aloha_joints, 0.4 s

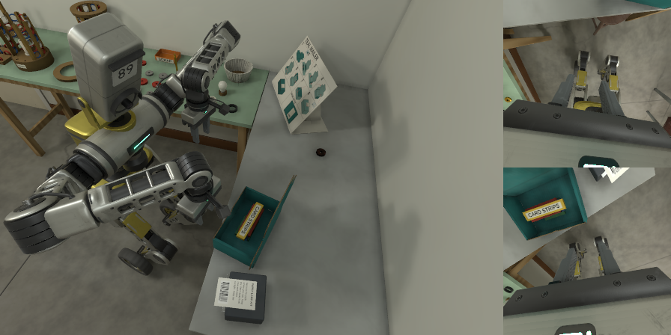R joints 134 30 -112 92 -51 90 58, 425 -120 247, 0 5 -100, -6 -100 -5, 39. L joints 145 42 -101 125 -42 89 75, 255 124 249, 1 -2 -100, -7 -100 2, 45. Torso joints 278. Base. Camera 656 -396 907, -23 57 -79, 89 45 7
[2.533, 0.740, -1.765, 2.185, -0.730, 1.552, 1.303, 0.41, 2.333, 0.531, -1.947, 1.598, -0.899, 1.570, 1.018, 0.36, 0.278, 0.000, 0.000, 0.000]

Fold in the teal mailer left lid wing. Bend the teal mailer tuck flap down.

[2.282, 0.792, -1.745, 1.865, -0.913, 1.607, 0.554, 0.31, 2.222, 0.674, -1.934, 1.498, -0.768, 1.383, 1.187, 0.31, 0.278, 0.000, 0.000, -0.001]
